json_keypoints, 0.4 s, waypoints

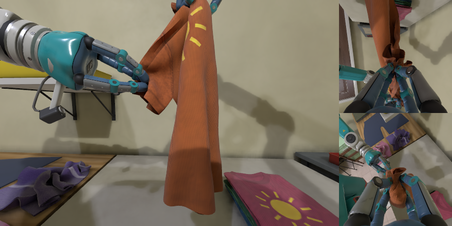R 428 -11 472, 8 63 -77, 24 -76 -60, 7, tips 0 -8 122, 11 0 122, 0 13 121, -6 0 121. L 390 69 332, 33 -90 -29, 61 44 -66, 1, tips 0 4 122, 8 0 127, 0 -10 125, -7 0 128. Base. Head 3 6. Camera 169 5 301, 99 5 -10, 5 -100 0
{"right": {"points": [418.5, -85.9, 565.1, 424.5, -0.1, 480.3, 431.2, -21.0, 464.1], "thumb": [0.0, -7.7, 122.1], "index": [11.1, 0.0, 122.4], "middle": [0.0, 13.0, 121.3], "ring": [-5.8, 0.0, 121.1]}, "left": {"points": [350.2, 177.2, 366.1, 396.4, 73.9, 324.9, 383.7, 64.9, 338.5], "thumb": [0.0, 3.8, 122.3], "index": [7.6, 0.0, 127.2], "middle": [0.0, -10.2, 125.3], "ring": [-6.5, 0.0, 127.5]}, "base": [0.0, 0.0, 0.000], "head": [0.052, 0.100]}

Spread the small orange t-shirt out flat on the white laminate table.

{"right": {"points": [416.3, -84.2, 563.8, 426.0, -2.8, 475.5, 430.4, -18.5, 463.8], "thumb": [0.0, 16.5, 103.2], "index": [-24.7, 0.0, 91.8], "middle": [0.0, -18.4, 96.3], "ring": [25.1, 0.0, 92.6]}, "left": {"points": [349.3, 203.4, 397.6, 394.2, 102.5, 349.7, 381.9, 93.0, 362.4], "thumb": [0.0, -21.1, 102.3], "index": [-36.6, 0.0, 85.3], "middle": [0.0, 31.1, 86.6], "ring": [38.6, 0.0, 84.9]}, "head": [0.052, 0.102]}
